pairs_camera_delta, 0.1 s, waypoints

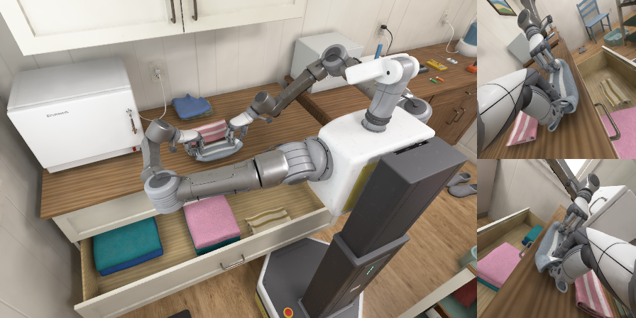R -19 -81 1318, -20 74 64, -90 12 -42, 7, tips 16 38 134, 26 60 136, 6 62 135, -11 56 132. L -184 -30 1262, 13 62 78, -81 52 -27, 6, tips 17 -38 134, 25 -59 136, 7 -62 136, -12 -56 131. Base. Camera 1375, 3 -71 -71

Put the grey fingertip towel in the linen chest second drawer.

R: position x=+28 y=+2 z=-32 rotation rx=-0.1 ry=+0.4 rz=-0.3 grip=-7 thumb thumb_x=+2 thumb_y=+13 thumb_z=-5 index index_x=-2 index_y=-9 index_z=-3 middle middle_x=+0 middle_y=-4 middle_z=-2 ring ring_x=+0 ring_y=-1 ring_z=-1 | L: position x=+27 y=+1 z=-32 rotation rx=-0.5 ry=-0.6 rz=+0.5 grip=-6 thumb thumb_x=+1 thumb_y=-12 thumb_z=-4 index index_x=-2 index_y=+9 index_z=-4 middle middle_x=+0 middle_y=+4 middle_z=-2 ring ring_x=+0 ring_y=+1 ring_z=+0 | base forward=+0 left=+0 turn_left=+0.0
